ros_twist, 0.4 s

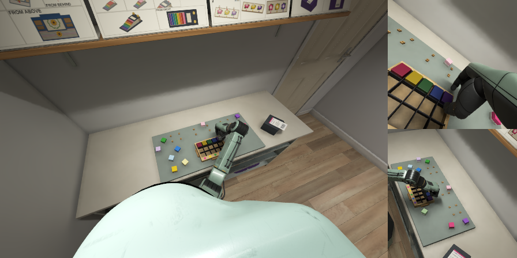R 472 -431 72, 0 -1 -100, 99 -16 0, 22, tips 19 27 148, 20 85 150, 8 52 83, -13 50 72. Base. Camera 96 -35 826, 54 -28 -79, -46 -89 0

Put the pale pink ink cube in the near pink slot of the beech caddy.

twist: {linear: {x: 0.146, y: 0.025, z: 0.029}, angular: {x: 0.00, y: 0.00, z: -0.18}}
gripper: {position: 0.026}
thumb: {thumb_x: 0.000, thumb_y: -0.004, thumb_z: 0.002}
index: {index_x: 0.001, index_y: 0.006, index_z: 0.000}
middle: {middle_x: 0.000, middle_y: 0.000, middle_z: 0.009}
ring: {ring_x: 0.000, ring_y: -0.006, ring_z: 0.014}
cmd_vel: {linear: {x: 0.000, y: 0.000}, angular: {z: 0.000}}
